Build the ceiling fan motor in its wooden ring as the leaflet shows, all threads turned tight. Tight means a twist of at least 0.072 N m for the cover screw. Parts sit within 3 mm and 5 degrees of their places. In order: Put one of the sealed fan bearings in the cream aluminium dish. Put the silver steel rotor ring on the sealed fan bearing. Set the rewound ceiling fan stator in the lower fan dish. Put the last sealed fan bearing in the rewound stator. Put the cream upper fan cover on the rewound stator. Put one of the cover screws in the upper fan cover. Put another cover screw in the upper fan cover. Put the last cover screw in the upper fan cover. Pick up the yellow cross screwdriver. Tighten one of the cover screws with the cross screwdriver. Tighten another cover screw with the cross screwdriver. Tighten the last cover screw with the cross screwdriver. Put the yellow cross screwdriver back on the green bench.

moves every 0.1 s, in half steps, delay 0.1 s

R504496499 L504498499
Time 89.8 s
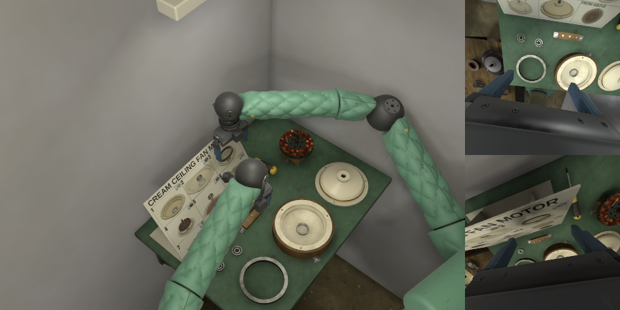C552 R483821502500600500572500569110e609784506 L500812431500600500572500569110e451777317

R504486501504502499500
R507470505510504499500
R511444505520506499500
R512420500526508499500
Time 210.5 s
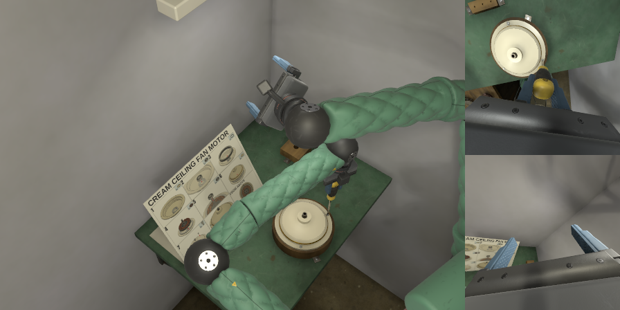C552 R508692451464531588551428547110e641711446 L566825463500600500581500558031e472781380

L500496498500390500500
L501496496500392500500e513454480
L501496496500390500500
L504496497500392502500e518452481
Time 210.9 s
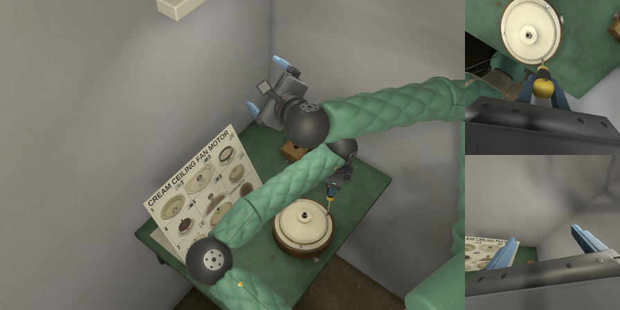C552 R507692452464531588551428547110e641711446 L565825462500600500502500600031e476769375

L502496498500392502500
L502496498502390500500e524450481
L502496498502390500500
L502496498500392500500e532446482
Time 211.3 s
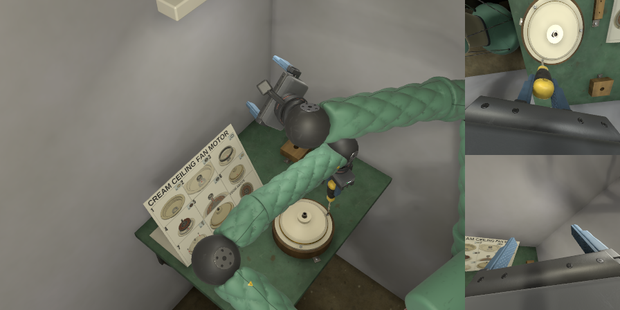C552 R508692452464531588551428547110e641711446 L566825462500600500436500577031e481757370

L502498500500392500500
L502496500500390500500e542444482
L504496497500390500500
L504496497500390502500
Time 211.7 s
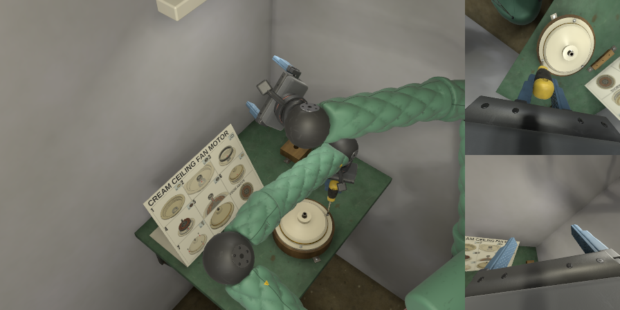C552 R508692452464531588551428547110e641711446 L566825462501600500400501505031e491743365

L502498498500390502500e556442484
L500496500500392500500
L502496500500392500500e565446485
L502496498500394500500
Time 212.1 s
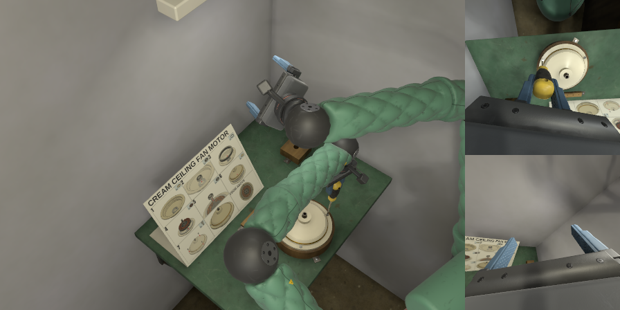C552 R508692452464531588551428547110e641711446 L566826463500600500429500430031e505729360

L500496498500392502500
L500496498500390502500
L500498500500398500500e582456495
L500506500500436500500
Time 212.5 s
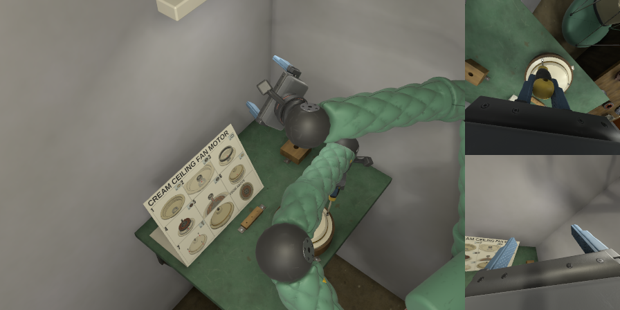C552 R508692452464531588551428547110e640711446 L566825463500600500501500400031e523718356

L502512498500486500500
L499510496500544500500
L499504496500586500500
L497504496500606498500
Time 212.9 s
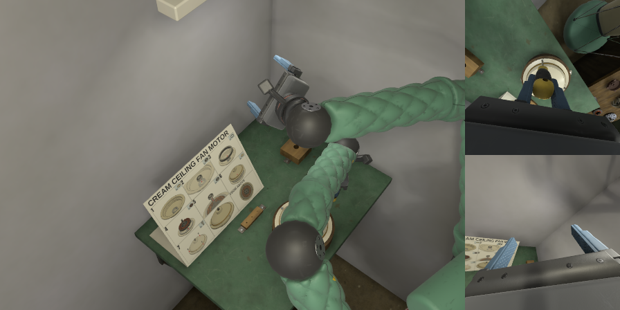C552 R508692452464531588551428547110e640711446 L566827463499600500478499402031e518721358

L499504496500610498500
L499504496502612498500e413570526
L501504496502614500500
L501504496500612500500
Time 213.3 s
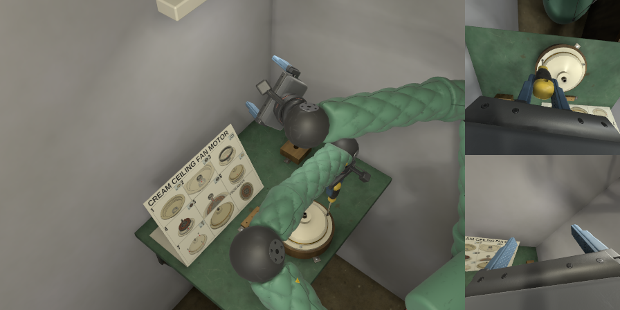C552 R507692452464531588551428547110e640711446 L566827463499600500413499450031e500733362

L500504498500610498500
L500504498498610498500e431578529
L499504496500612498500
L499504496500610498500e445576528
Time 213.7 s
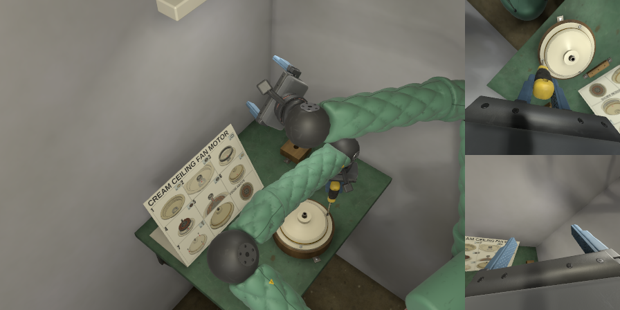C552 R507692452464531588551428547110e640711446 L566827462499600500404499529031e488747367

L497504496500612498500
L499504496498612500500e455574528
L500504498498610500500
L500504498498612500500e465572527
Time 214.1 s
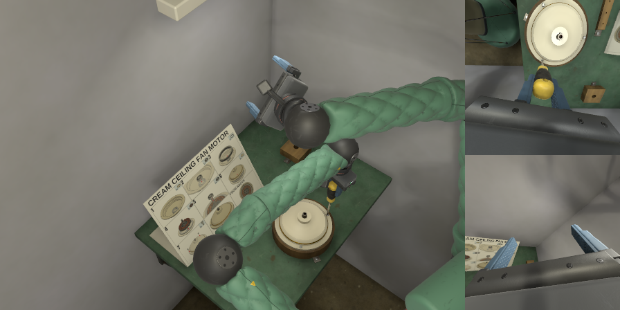C552 R507692452464531588551428547110e641711446 L566827462499600501456499590031e480761372

L498504498498612498500
L498504498500612498500e469572524
L498504498500610498500
L500504498500612500500
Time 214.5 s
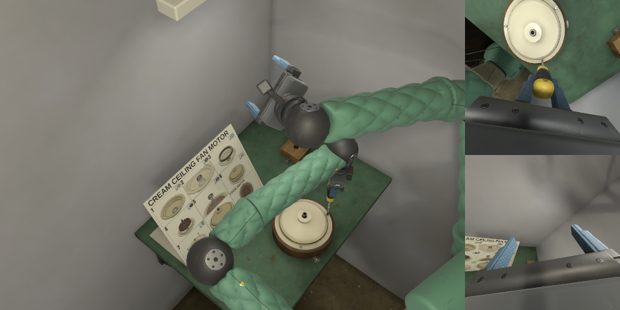C552 R507692452464531588551428547110e641711446 L565827462500600500537500593031e474773377

L500504498500610500500e481566525
L500504498498612500500
L500504498498612500500e485566524
L500504498498612500500
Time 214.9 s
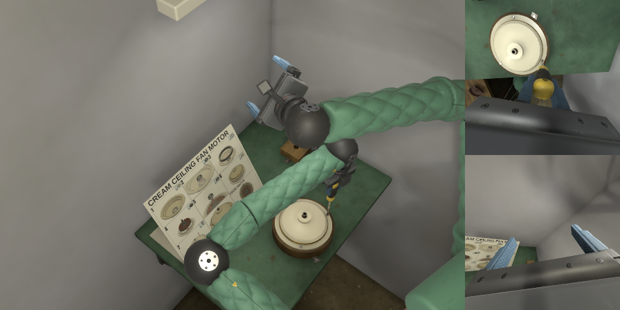C552 R508692452464531588551428547110e641711446 L566827463500600501593500536031e471785381

L500504498498604500500e490556519
L500504498498566500500
hold
L500504498500504500500
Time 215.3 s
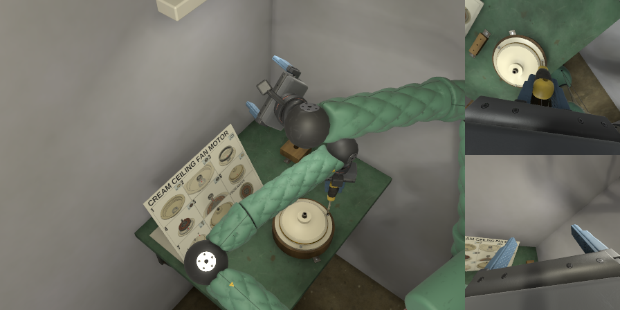C552 R507692452464531588551428547110e641711446 L566827463500600501599500488031e471791384

hold
L500502498
L500494498
L500488498498494500500
L500486498498460500500
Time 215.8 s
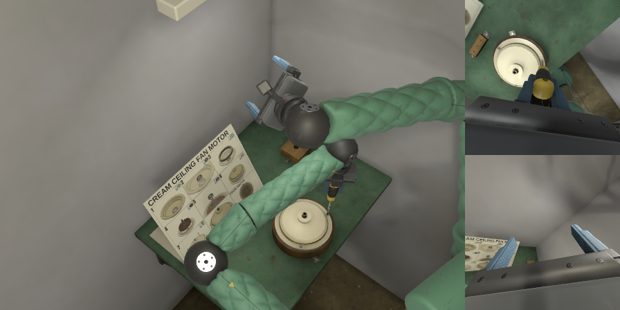C552 R507692452464531588551428547110e641711446 L565827463500600500599500489031e471790384

L502490498500422500500e502470486
L501496496502406500500e504462481
L499496496502400500500
L499496496500400500500
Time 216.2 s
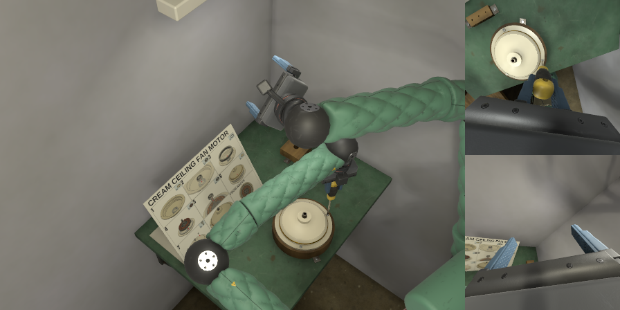C552 R508692451464531588551428547110e641711446 L565826463500600500589500545031e472781380

L500496498500402500500e510460483
L502496498500400500500
L502496498500402500500e512458482
L502498498500400500500
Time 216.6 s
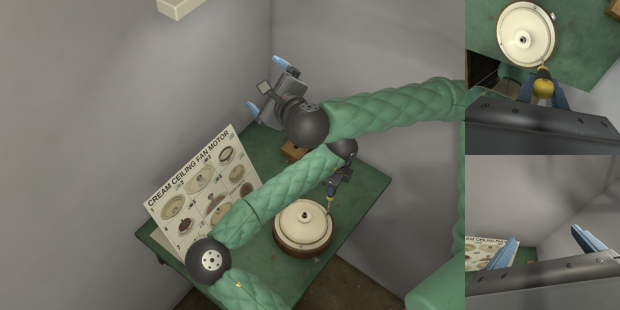C552 R507692452464531588551428547110e641711446 L565826462500600500535500594031e475771376

L504496497500402500500e516456482
L502496498500402500500
L502496498500400500500e524452483
L502498498500402500500
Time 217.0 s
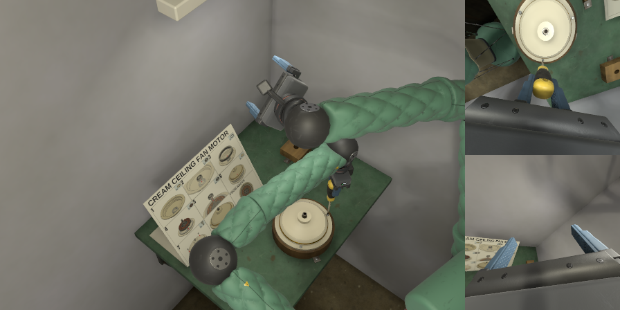C552 R508692452464531588551428547110e641711446 L565826462500600500462501593031e480759371

L502496498502402502500
L502496498502400502500e532450484
L504496497500402500500
L502496500500400500500e540450485
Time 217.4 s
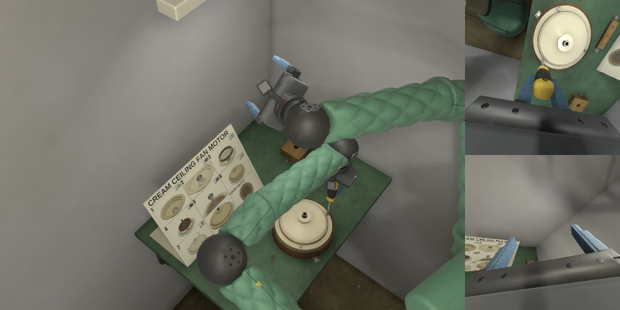C552 R507692452464531588551428547110e641711446 L566826462500600500409500542031e487747367

L502498500500410500500
L502504498500442500500
L502512498500484500500
L500510498500536500500
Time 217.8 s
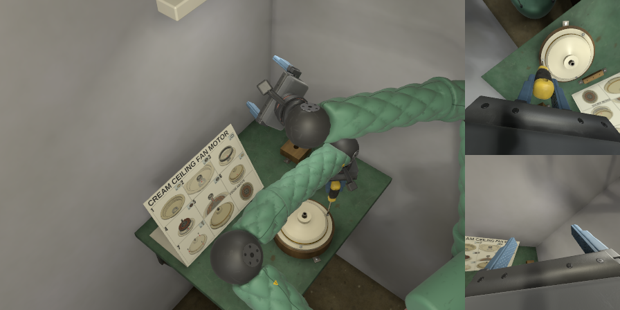C552 R508692452464531588551428547110e640711446 L566827462500600500400500490031e493741365

L500504498500576500500e459552522
L498504498500592498500
L500504498500596498500e453566524
L500504498502596500500
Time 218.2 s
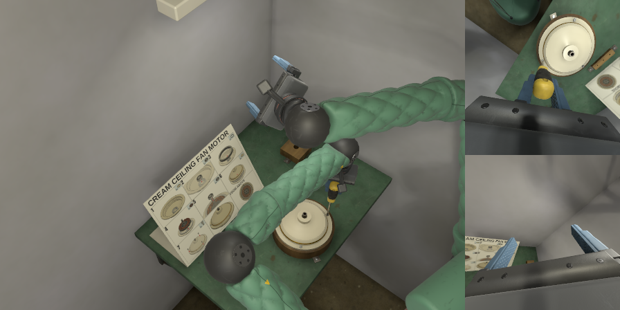C552 R507692452464531588551428547110e640711446 L566827462500600499414500551031e485751369

L502504498502596500500
L500504498500596500500e463566523
L500504498500594498500
L500504498500596498500e468562520
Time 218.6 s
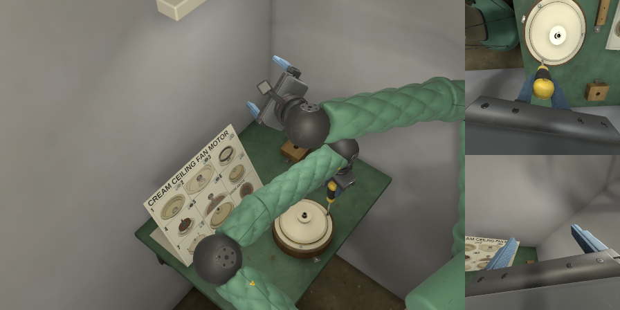C552 R508692452464531588551428547110e641711446 L566827462499600500460500592031e478763373

L500504498500596498500
L500504498500596500500
L500504498500598500500e477562523
L500504500500596500500
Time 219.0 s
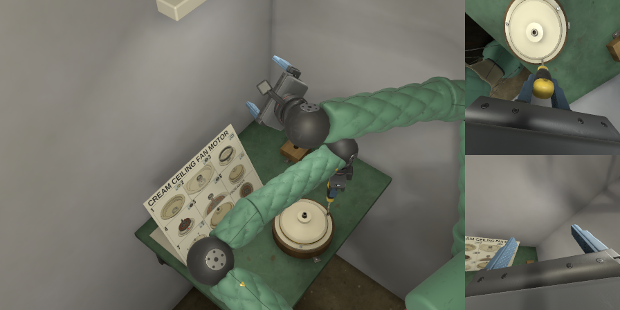C552 R507692452464531588551428547110e641711446 L565827462500600500537500593031e474773377

L502504498500590500500
L502504498500558500500
hold
L502504498498508500500
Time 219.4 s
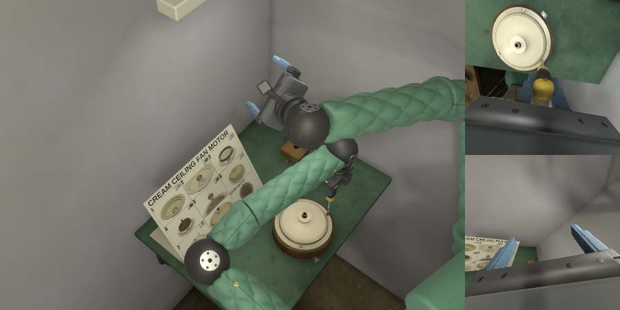C552 R507692452464531588551428547110e641711446 L565827463500600501571500570031e472779379

hold
hold
L500500498500496498500e498504498
L500496498500488498500
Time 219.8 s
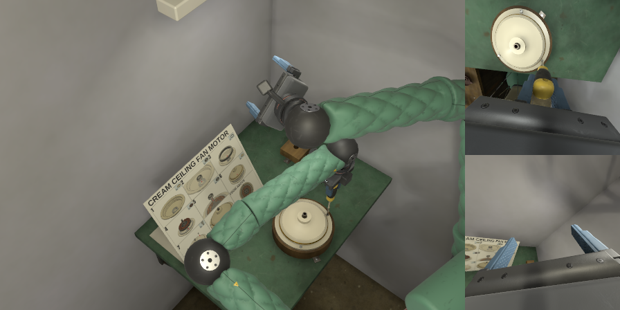C552 R508692452464531588551428547110e641711446 L565827463500600500571500570031e472779379

L501484496500488500500
L501466496500490500500
L497444490500468500500
L489434481500440500500e507450465
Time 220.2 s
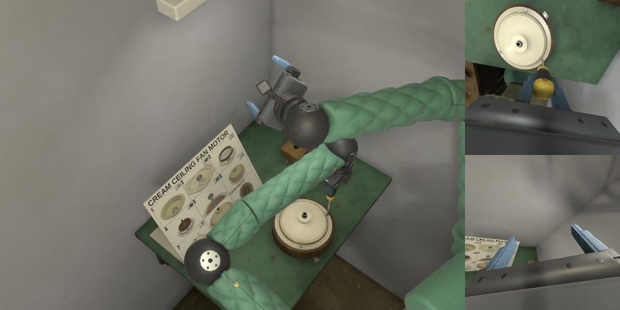C552 R507692452464531588551428547110e641711446 L565823462500600500563500577031e473774377

L485442476500418500500e508440453
L480456472500404500500e505442449
L478468473500398500500e505446447
L478478473500396500500e507448447
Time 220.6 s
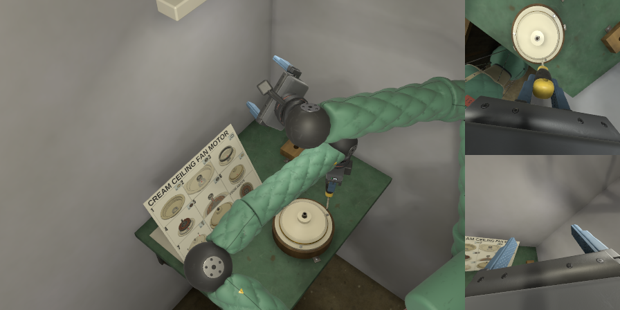C552 R508692451464531588551428547110e641711446 L561812457500600500504500600031e475760365

L480486472500396500500e509452448
L480486472500394500500e513450448
L480490472500396500500e517452447
L480492472500396500500e519452449
